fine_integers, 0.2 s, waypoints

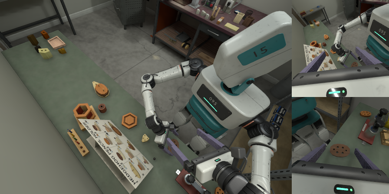R 361 49 910, -40 50 -77, 79 62 0, 123. L 435 80 1266, -11 -79 -60, -97 21 -10, 128. Base. Camera 678 119 1789, -33 -43 -84, -86 51 7
36099,4866,90963,-10899,-22340,-3932,12338,43475,8006,126601,14370,-18633,8231,12800,0,0,0

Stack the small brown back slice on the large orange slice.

35567,5989,90463,-10494,-22498,-3784,12338,43460,7970,126600,14368,-18629,8237,12800,-2,0,-2
